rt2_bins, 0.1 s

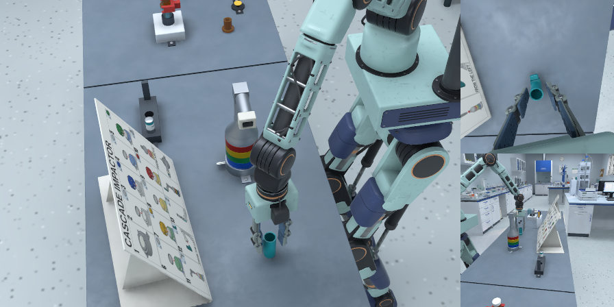R 381 354 854, 0 -1 -100, -97 -23 0, 44. Base. Camera 552 1170 2068, -7 -66 -74, -99 15 -3

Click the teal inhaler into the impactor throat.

0 128 128 122 128 128 128 173 128 128 128
